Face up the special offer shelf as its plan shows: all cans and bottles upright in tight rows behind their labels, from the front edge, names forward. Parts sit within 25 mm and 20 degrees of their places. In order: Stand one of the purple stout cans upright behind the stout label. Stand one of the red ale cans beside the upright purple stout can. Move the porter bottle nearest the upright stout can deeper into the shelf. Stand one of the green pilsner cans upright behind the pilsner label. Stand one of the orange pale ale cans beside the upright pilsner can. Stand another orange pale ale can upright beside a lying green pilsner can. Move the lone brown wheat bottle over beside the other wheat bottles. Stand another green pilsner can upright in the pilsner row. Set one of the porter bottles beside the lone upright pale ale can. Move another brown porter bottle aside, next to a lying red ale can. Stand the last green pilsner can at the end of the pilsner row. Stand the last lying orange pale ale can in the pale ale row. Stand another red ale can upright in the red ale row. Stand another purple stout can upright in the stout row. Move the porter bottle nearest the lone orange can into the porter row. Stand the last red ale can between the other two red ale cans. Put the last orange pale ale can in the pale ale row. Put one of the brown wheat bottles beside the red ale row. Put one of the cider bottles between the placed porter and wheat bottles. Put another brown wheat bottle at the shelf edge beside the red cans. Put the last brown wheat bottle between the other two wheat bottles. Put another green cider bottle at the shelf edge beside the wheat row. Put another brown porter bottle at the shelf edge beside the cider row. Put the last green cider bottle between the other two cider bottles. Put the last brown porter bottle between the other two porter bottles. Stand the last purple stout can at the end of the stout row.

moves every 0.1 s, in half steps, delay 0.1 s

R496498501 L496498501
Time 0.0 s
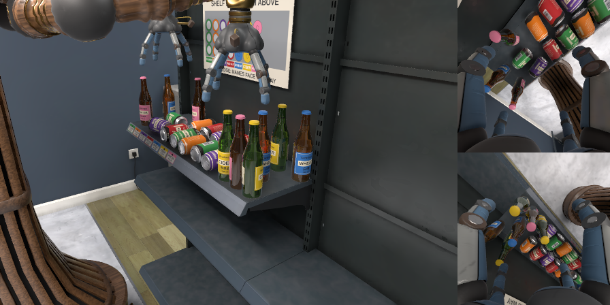C522 R508550488500600500440500580195t500390679i609500679m500609679r391500679e433498418 L438545617500600500560500420195t500610679i610500679m500390679r390500679e361478688

B500498500
B498494500
B497489499
B495484499
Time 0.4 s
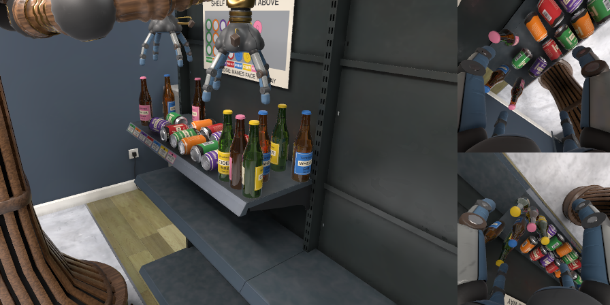C522 R509550487500600500440500580195t500390679i609500679m500609679r391500679e433498417 L438545616500600500560500420195t500610679i610500679m500390679r390500679e361478686

B494478499
B492472499
B491468498
B490464498
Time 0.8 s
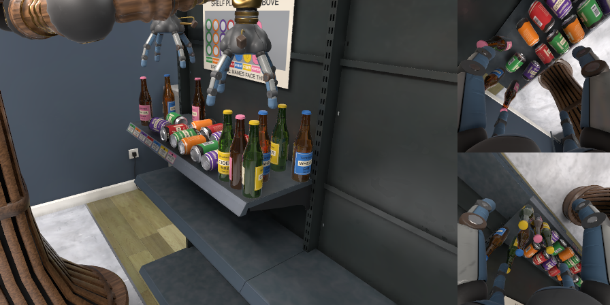C522 R513550476500600500441500580195t500390679i609500679m500609679r391500679e436498408 L443545604500600500559500420195t500610679i610500679m500390679r390500679e366477677

B489460498
B488456498
B487454497
B486451497
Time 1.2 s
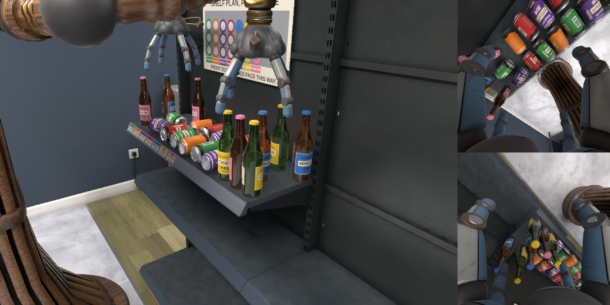C522 R519550456500600500441500581195t500390679i609500679m500609679r391500679e442498390 L450545586500600500559500419195t500610679i610500679m500390679r390500679e373477660

B486449497
B486447497
B485446497
B485446498
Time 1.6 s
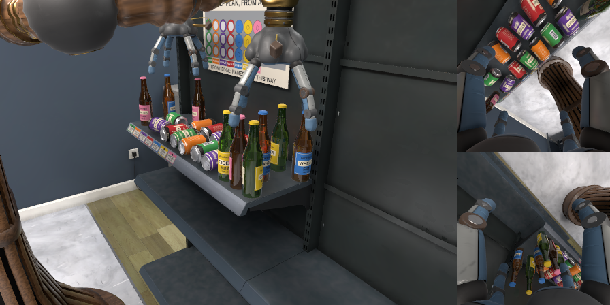C522 R527550432500600500442500581195t500390679i609500679m500609679r391500679e449498367 L459545562500600500558500419195t500610679i610500679m500390679r390500679e382477637

B485447497
B485447497
B486448497
B486451497
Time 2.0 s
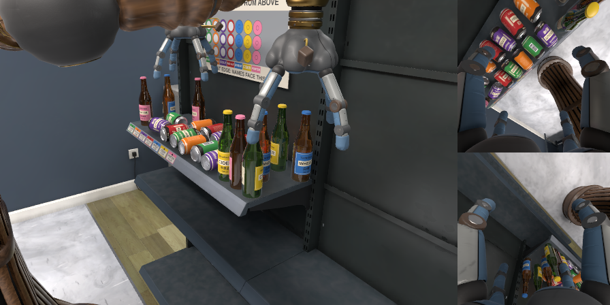C522 R535550407500600500443500582195t500390679i609500679m500609679r391500679e456498342 L468545537500600500558500418195t500610679i610500679m500390679r390500679e392477613

B487454497
B488456498
B489459498
B490464498
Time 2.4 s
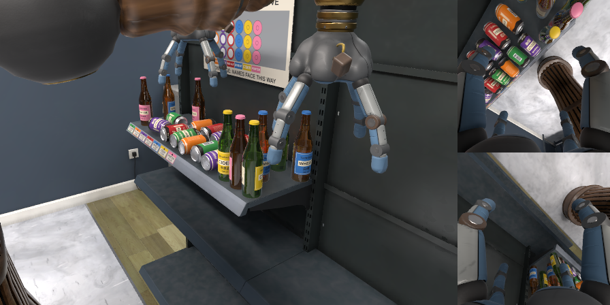C522 R542550385500600500443500582195t500390679i609500679m500609679r391500679e463498321 L476545516500600500557500418195t500610679i610500679m500390679r390500679e400478592

B491468498
B492473499
B494478499
B495483499
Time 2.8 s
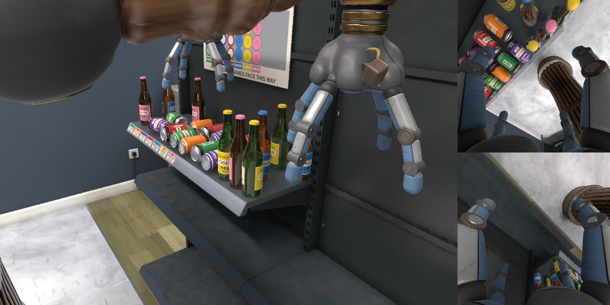C522 R546550371500600500444500583195t500390679i609500679m500609679r391500679e467498306 L481545502500600500556500417195t500610679i610500679m500390679r390500679e406478578

B497488499
B499494500
hold
hold
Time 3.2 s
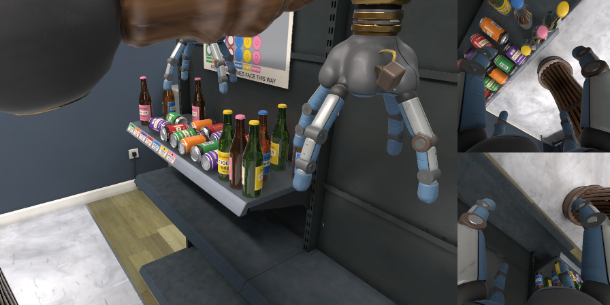C522 R547550366500600500444500583195t500390679i609500679m500609679r391500679e469498300 L482545498500600500556500417195t500610679i610500679m500390679r390500679e408478572

hold
hold
hold
hold
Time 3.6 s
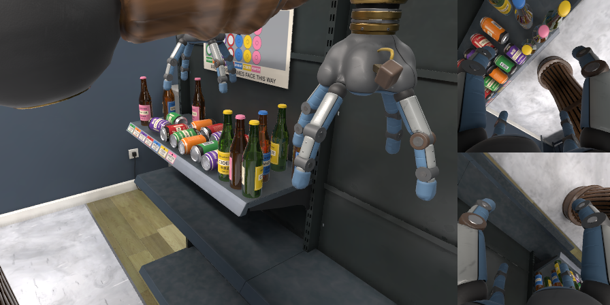C522 R547550367500600500444500583195t500390679i609500679m500609679r391500679e469498300 L482545498500600500556500417195t500610679i610500679m500390679r390500679e408478572

hold
hold
hold
L496498501
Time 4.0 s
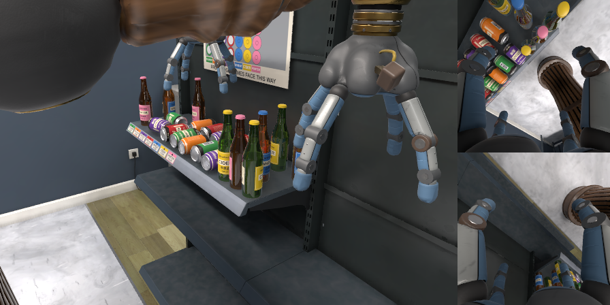C522 R547550367500600500444500583195t500390679i609500679m500609679r391500679e469498300 L482545498500600500556500417195t500610679i610500679m500390679r390500679e408477572

L493498495498500499500
R496498499 L492500487494500500500
L488500479491500501500e503500497
L484498471486500504500e501496498
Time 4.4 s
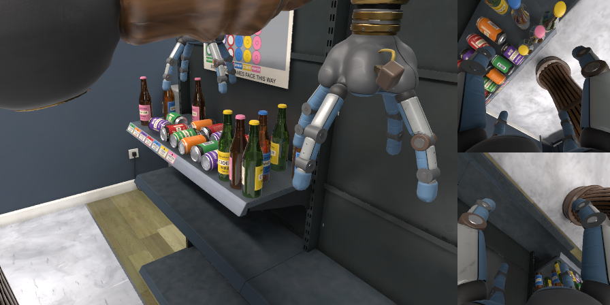C522 R547550367500600500444500583195t500390679i609500679m500609679r391500679e469498300 L482545496500600497556498417195t500610679i610500679m500390679r390500679e408478572

L483498463482500504500e499504502
L479498457478500503500e499508504
L475494449475500504500e499508504
L472488440471498505500e496508505
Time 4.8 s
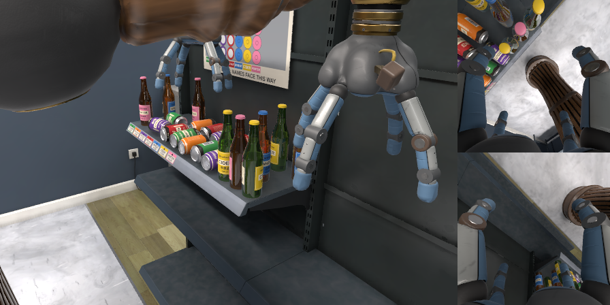C522 R547550367500600500444500583195t500390679i609500679m500609679r391500679e469498300 L478545486497598483556488418195t500610679i610500679m500390679r390500679e407478573

L470482433466496505500e496508505
L468476428463496508500e495510507
L467468425461494510500e493508508
L469460424458490511500e492514510
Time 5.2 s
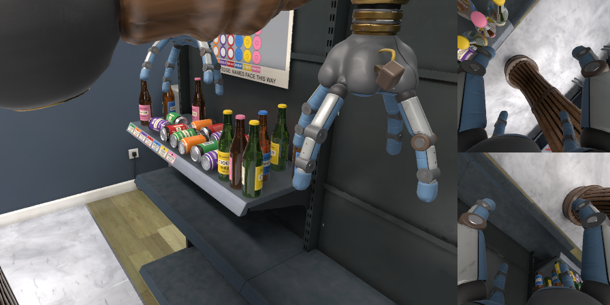C522 R547550367500600500444500583195t500390679i609500679m500609679r391500679e469498300 L472540470492591459560471425195t500610679i610500679m500390679r390500679e406478575

L469452424456488512500e490512511
L471442424454486512500e490514511
L477434426453484513500e489516513
L481426432452482517500e489516513
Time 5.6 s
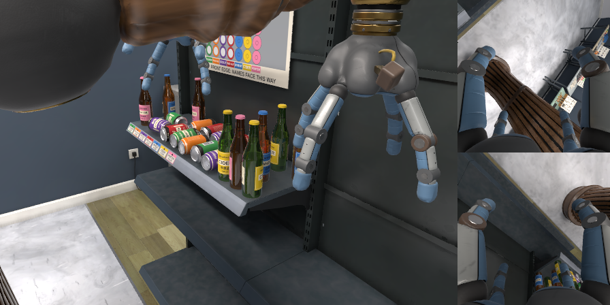C522 R547550367500600500444500583195t500390679i609500679m500609679r391500679e469498300 L466528452491572432570456443195t500610679i610500679m500390679r390500679e403478577

L489420441451478519500e487518514
L497416448451474519500e487520514
L505414460452472522500e487520514
L512414470454470524500e487520514
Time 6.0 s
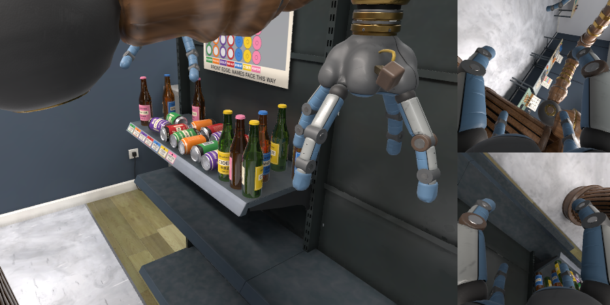C522 R547550367500600500444500583195t500390679i609500679m500609679r391500679e469498300 L465510438496544410584452474195t500610679i610500679m500390679r390500679e399479580

L522418480455468525500e487522514
L530426493459466528500e487522514
L537436504462464529500e487522513
L542446514466462531500e488520511
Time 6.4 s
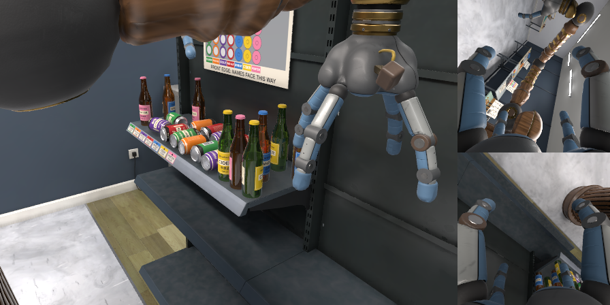C522 R547550367500600500444500583195t500390679i609500679m500609679r391500679e469498300 L473492434514516402595469509195t500610679i610500679m500390679r390500679e395480583

L545460524467462533500e485520514
L545474530471464534500e488518511
L545490537475464536500e489516509
L541502540479464535500
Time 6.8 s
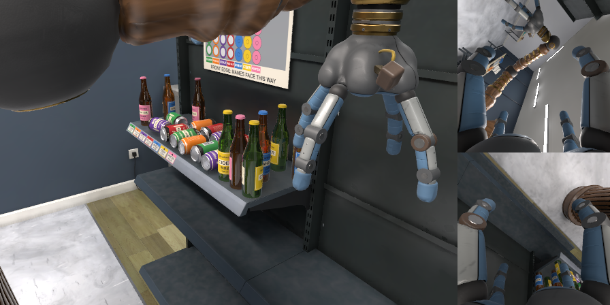C522 R547550367500600500444500583195t500390679i609500679m500609679r391500679e469498300 L484484440539502408592499539195t500610679i610500679m500390679r390500679e391482586

L536516542483466537500
L529524544486466535500
L523534544489468537500e489508507
L515542541494472536500e489504507
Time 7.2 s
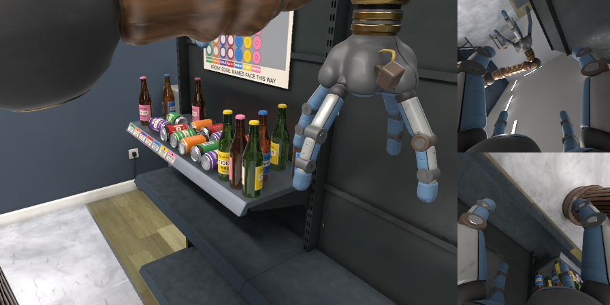C522 R547550367500600500444500583195t500390679i609500679m500609679r391500679e469498300 L494489450561505421575530559195t500610679i610500679m500390679r390500679e388485588

L508548539496476535500e489502507
L500550536497478533500
L495550534498478531500e493496502
L490548530500482530500e492496504
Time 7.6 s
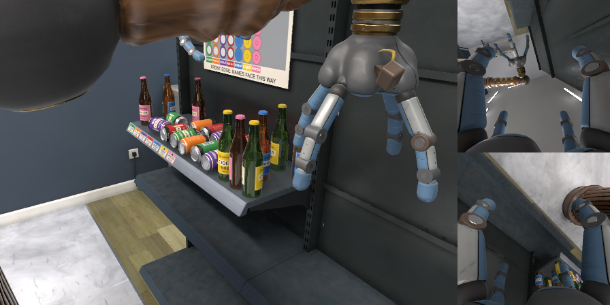C522 R547550367500600500444500583195t500390679i609500679m500609679r391500679e469498300 L496500458571520433552549570195t500610679i610500679m500390679r390500679e384486590

L486546527501484528500e495496502
L485542525500486523500e496494501
L482538521501490522500e496492499
L483532518502492520500e498494499
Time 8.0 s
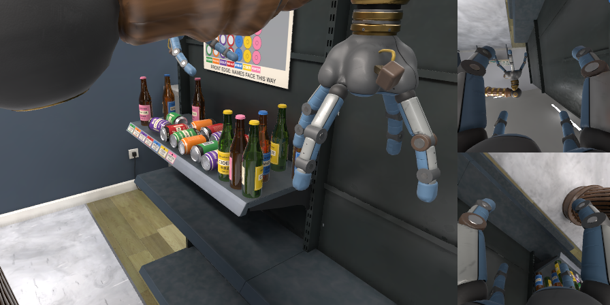C522 R547550367500600500444500583195t500390679i609500679m500609679r391500679e469498300 L494511465573534441533559574195t500610679i610500679m500390679r390500679e382487591

L485524514503492516500e500494500
L486518510502494511500
L490512505502498507500
L493506502
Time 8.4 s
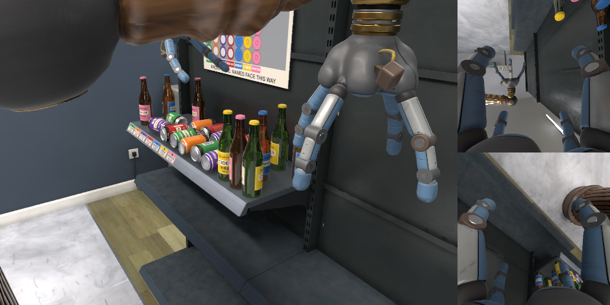C522 R547550367500600500444500583195t500390679i609500679m500609679r391500679e469498300 L491517468572543445522561576195t500610679i610500679m500390679r390500679e381487592

hold
hold
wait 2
L493498502
L491498501
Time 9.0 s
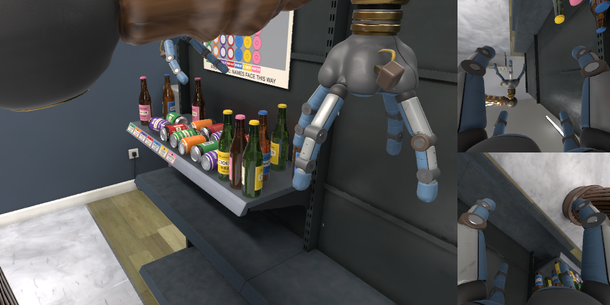C522 R547550367500600500444500583195t500390679i609500679m500609679r391500679e469498300 L491518468571543445522561576195t500610679i610500679m500390679r390500679e381486592

hold
hold
Li499500500m500501500r501500500
L494498506t500494500i494500500m500506500r506500500
L492498512501500503500t500488500i488500500m500512500r512500500
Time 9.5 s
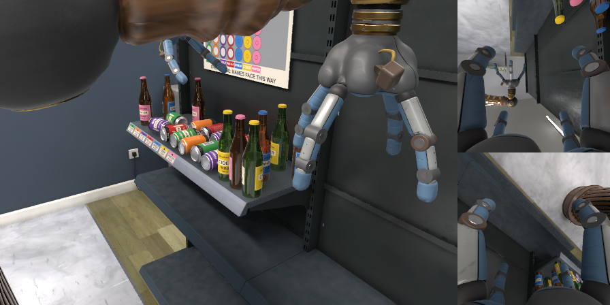C522 R547550367500600500444500583195t500390679i609500679m500609679r391500679e469498300 L491518468571543445522561576195t500610679i609500679m500391679r391500679e380486592

L486496523502500505500t500489500i488500500m500512500r512500500
L480496533504500506500t500491500i489500500m500511500r511500500
L474496546508500507500t500494500i489500500m500511500r511500500
L472498558509500510500t500495500i489500500m500511500r511500500
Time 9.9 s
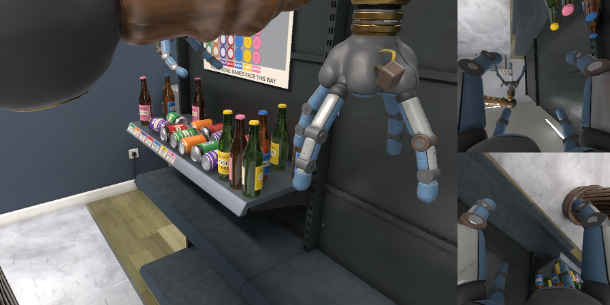C522 R547550367500600500444500583195t500390679i609500679m500609679r391500679e469498300 L488518474570548446520559578170t500596679i594500679m500406679r406500679e375480593

L468496569509500511500t500494500i489500500m500511500r511500500e435428499
L462496580510500514500t500493500i489500500m500511500r511500500e433476511
L455498593513502517500t500492500i489500500m500511500r511500500e432510519
L451498604515502518500t500492500i489500500m500511500r511500500e428512518
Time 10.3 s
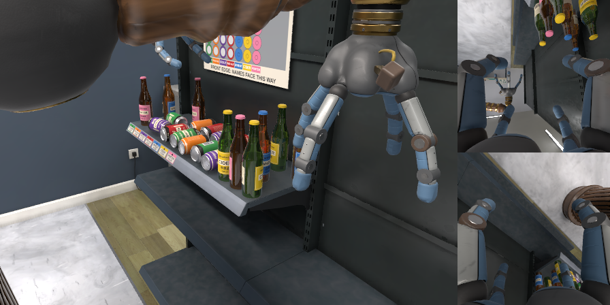C522 R547550366500600500444500583195t500390679i609500679m500609679r391500679e469498300 L480517490565558451514554583149t500588679i581500679m500419679r420500679e359468595

L446500615516502520500t500491500i488500500m500512500r512500500e428510513
L443506622517502523500t500491500i488500500m500512500r512500500e433514511
L442518624519502524500t500491500i495500500m500505500r505500500e442514508
L442532626519502524500t500491500i495500500m500505500r505500500e448508503
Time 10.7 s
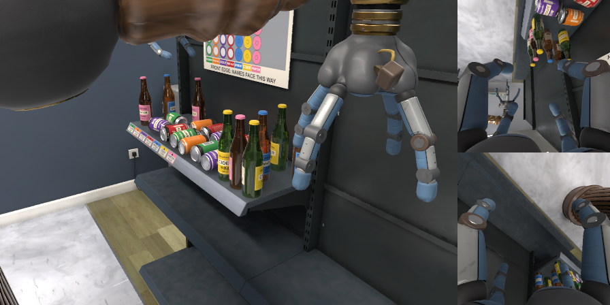C522 R547550367500600500444500583195t500390679i609500679m500609679r391500679e469498300 L469519517554573459507545589124t500576679i567500679m500433679r433500679e341470598

L442548626519502524500t500490500e455508501
L441564628519500525500t500498499i493500499m500507499r507500499e461510501
L440580630519500525500t500488498i480500496m500520496r520500496e468512502
L440594630521500524500t500496500i501500500m500499500r499500500e474512502
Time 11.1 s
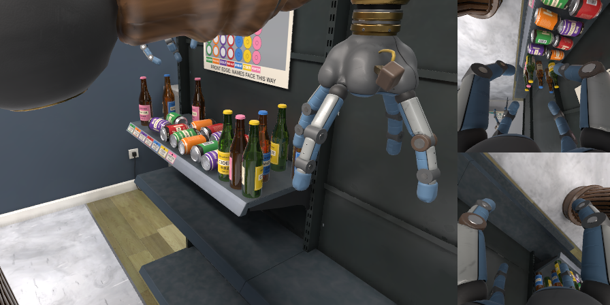C522 R547550367500600500444500583195t500390679i609500679m500609679r391500679e469498300 L456531545540586469501534594110t500568679i561500679m500439679r439500679e329473599

L441604628521500524500i506500501m500494501r494500501e485512501
L441608628521500524500t500502501e493512502
L442610624519500524500e501518504
L446612619519500524500e511520506
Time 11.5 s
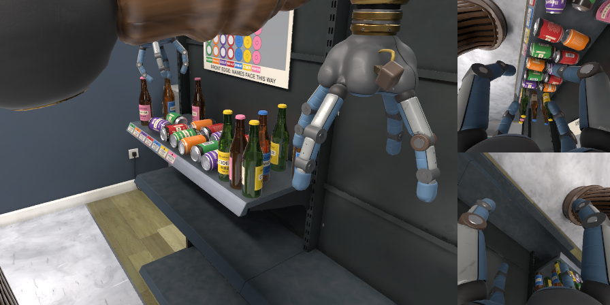C522 R547550367500600500444500583195t500390679i609500679m500609679r391500679e469499300 L443555574524595481497520598107t500563679i563500679m500437679r437500679e322476599

L450614608518500521500e514528507
L454610596517500519500e516532508
L461602584516500516500e523532508
L467594571514500513500e527534507
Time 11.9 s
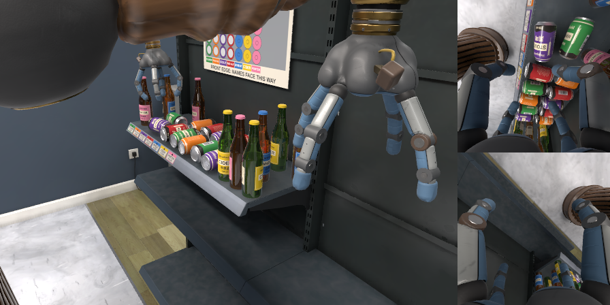C522 R547550367500600500444500583195t500390679i609500679m500609679r391500679e469498300 L432579597510599491495509599107t500563679i564500679m500436679r436500679e323483601

L472580558513500513500e523530506
L475566548509500510500e520528505
L481548536508502507500e516520503
L488534523507500505500e514516503
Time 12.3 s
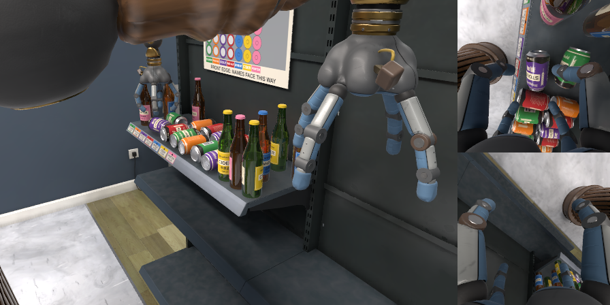C522 R547550367500600500444500583195t500390679i609500679m500609679r391500679e469498300 L426596610502600497495503600108t500563679i564500679m500436679r436500679e326490602

L494518513e512510502
L494508504
L497502501502500501500
hold
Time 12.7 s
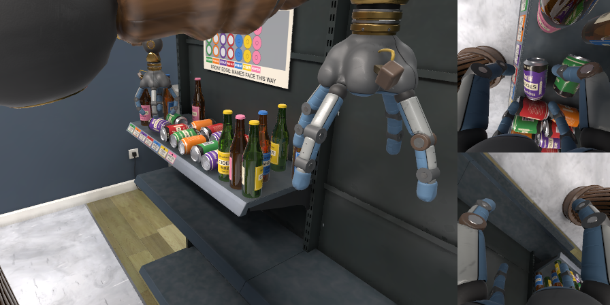C522 R547550367500600500444500583195t500390679i609500679m500609679r391500679e469498300 L425600612500600500495500600108t500563679i564500679m500436679r436500679e327492602

hold
hold
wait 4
L500502500500502500500
L502510501
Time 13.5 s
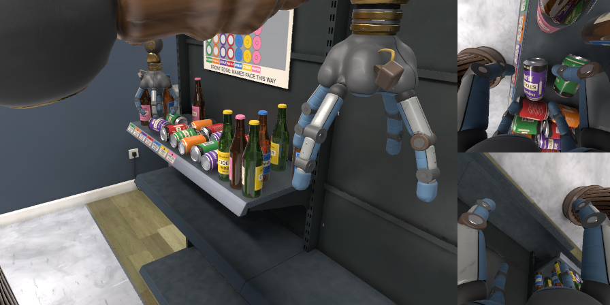C522 R547550367500600500444500583195t500390679i609500679m500609679r391500679e469498300 L425600612500600500495500600108t500563679i564500679m500436679r436500679e328492602

L502532501500502500500
L500554500
L498564499e518536502
L496558501t500497500i497500500m500503500r503500500
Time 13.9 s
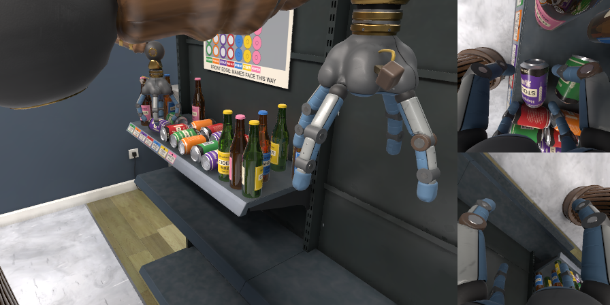C522 R547550367500600500444500583195t500390679i609500679m500609679r391500679e469498300 L426609612500600500497500600108t500563679i564500679m500436679r436500679e330497602

L496536499t500491500i492500500m500508500r508500500
L496516499t500495500i495500500m500505500r505500500
Lt500501500i495500500m500505500r505500500
Lt500498500i498500500m500502500r502500500
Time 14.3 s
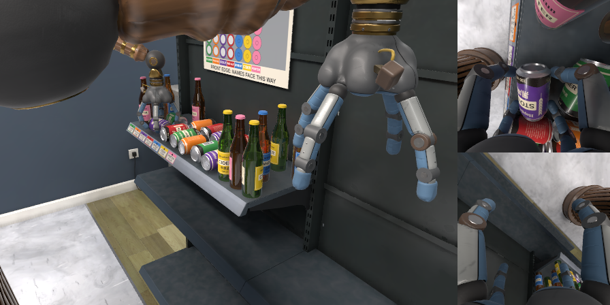C522 R547550367500600500444500583195t500390679i609500679m500609679r391500679e469498300 L426616613500600500497500600098t500558679i559500679m500441679r441500679e331501603

L498500499t500493499i493501499m500507499r507500499
Lt500488498i487500497m500513497r513499497
Lt500488497i483500496m499516496r516499496
Li484501496m498515496
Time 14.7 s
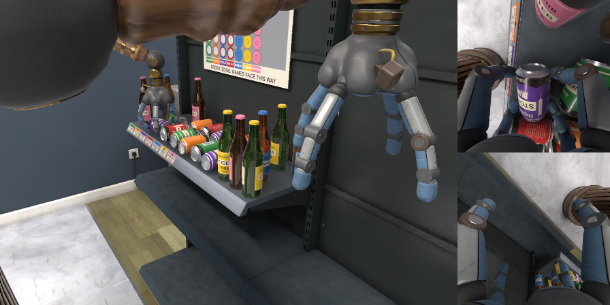C522 R547550367500600500444500583195t500390679i609500679m500609679r391500679e469498300 L426616613500600500497500600092t500555679i557498679m502444679r445501679e331502603

Li485504497
Lm496513497r512496497
Li486505497
L498492499
L498462499
L496430501501498496500i486507497r512494497e490456499
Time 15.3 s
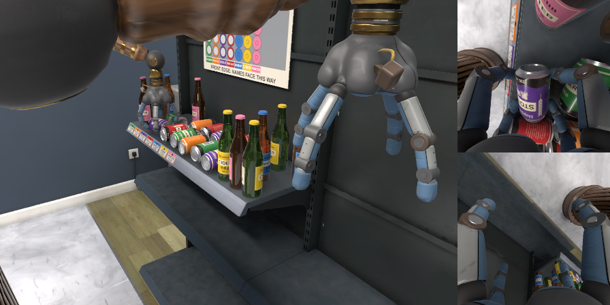C522 R547550367500600500444500583195t500390679i609500679m500609679r391500679e469498300 L426616612500600500497500600090t500555679i555497678m502445678r446502678e331502603

L494414500506490494500e478446497
L494422498510482489500e468458495
L494454498512476483500e466472495
L494484500515472480500
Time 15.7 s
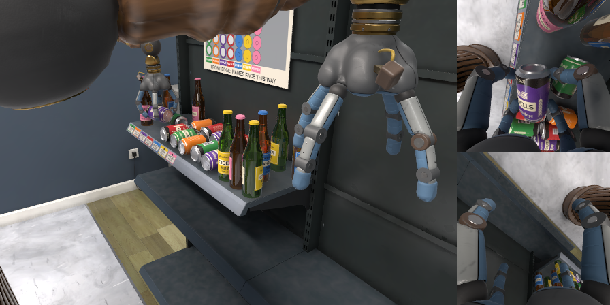C522 R547550367500600500444500583195t500390679i609500679m500609679r391500679e469498300 L426600613505600505489495599090t500555679i555497679m502445678r446502678e325491602

L492498499517466474500i486508496m494513497r512493497
L491500501517462468500
L490500499517460463500
L489500496517456457500
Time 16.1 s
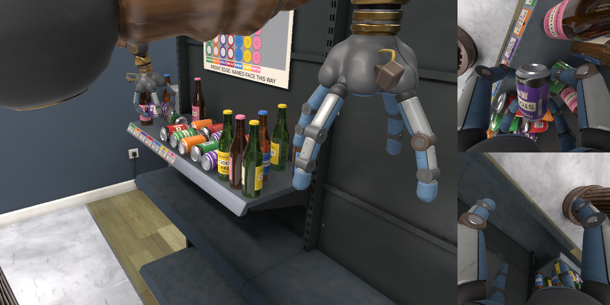C522 R547550367500600500444500583195t500390679i609500679m500609679r391500679e469498300 L425598613520596521462488592090t500555679i555498679m502445678r446501678e314491600

L491500497516456453500
L492502499514460452500i487509497m493513497r512492497
L492502499511462449500e427626460
L492502499510464446500e437606457
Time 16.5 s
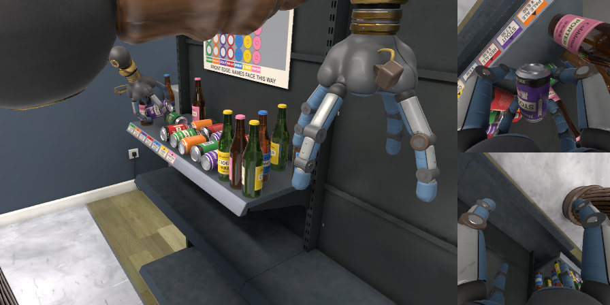C522 R547550367500600500444500583195t500390679i609500679m500609679r391500679e469498300 L424598614540582542432496573090t500555679i555498679m502445678r446501678e297511596

L492502499509466444500e445590456
L492502499506468441500e448594448
L492504499504472438500i486510496m491513497r511491497e453598441
L492506497502476439500e460598438
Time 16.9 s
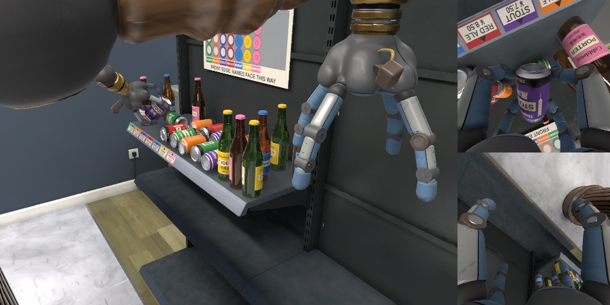C522 R547550367500600500444500583195t500390679i609500679m500609679r391500679e469498300 L424598615557558559419525553090t500555679i556498679m503445678r446501678e283532585

L492512497501480443500e470596435
L492520499501486449500e480588436
L494526500502490458500e489574445
L496530501501494466500e497558459
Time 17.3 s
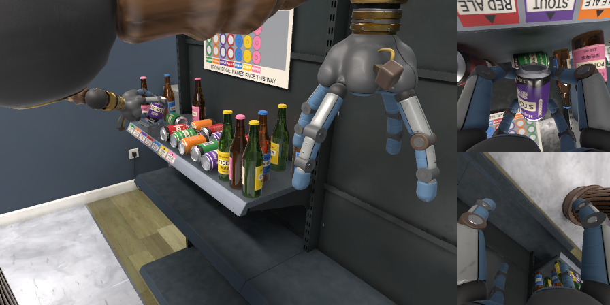C522 R547550367500600500444500583195t500390679i609500679m500609679r391500679e469498300 L423599615566531569430558541090t500555679i556498679m503445678r446501678e276552571

L496522499501498479500m490512497e503530480
L496512499501498492500e506506500
Le506496506
hold
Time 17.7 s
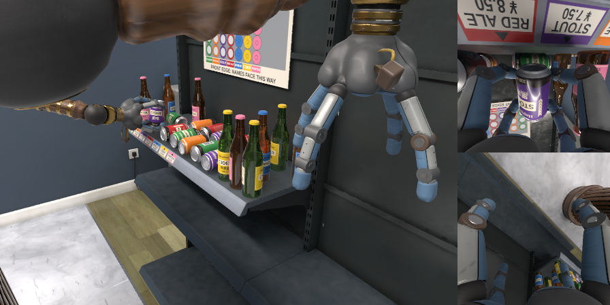C522 R547550367500600500444500583195t500390679i609500679m500609679r391500679e469498300 L423604615568519571440569539090t500555679i556499679m503445678r446501678e276559566

hold
hold
L496510499
L496520499
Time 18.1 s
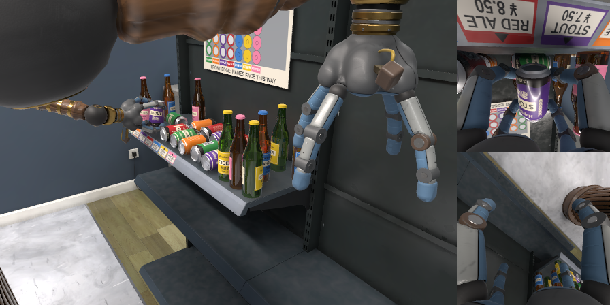C522 R547550367500600500444500583195t500390679i609500679m500609679r391500679e469498300 L423604615568519571439569539090t500555679i555499679m503445678r446501678e276559566

L496524499e508506503
L496522499t500493498i490504497m492509498r509496498e509498510
L496512501498500499500t500498499i496502499m497503499r503498499e507496509
L498502499t500501500i501500500m500499500r499500500
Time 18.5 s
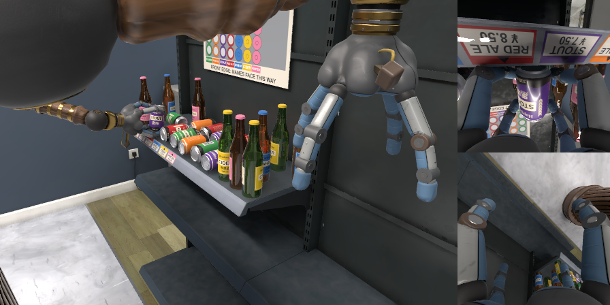C522 R547550367500600500444500583195t500390679i609500679m500609679r391500679e469498300 L423610615568519571439569539091t500556678i556498678m502445678r446502678e277560566

Lt500501500i501501500m500498500r499499500
Lt500501500i502501500m500498500r498498500
Lt500502500i502501500m499497500r497498500
Li502501500
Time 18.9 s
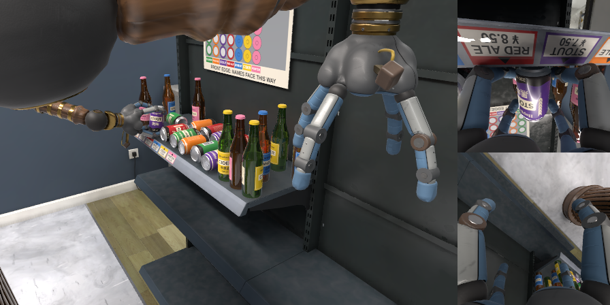C522 R547550367500600500444500583195t500390679i609500679m500609679r391500679e469498300 L423610615568520571439570539095t500558679i558498679m503443678r444502678e277560567

hold
Lt500502500i504501500m500497500r498500500
L497496501t500504500i507501500m499495500r495500500
L497494501t500504500i508502500m498495501r495499501
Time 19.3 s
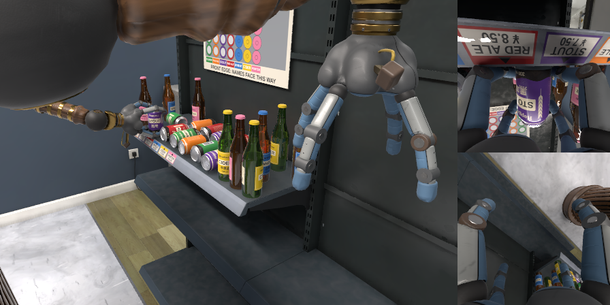C522 R547550367500600500444500583195t500390679i609500679m500609679r391500679e469498300 L423610615568520571439570539100t500560679i560498679m503441678r442501678e277560567

L496492501497500503500i505502500
L496490499490500509500i502501500r498499500
L498488499484500516500i499500500
L497486501478500522500m499500500r499500500
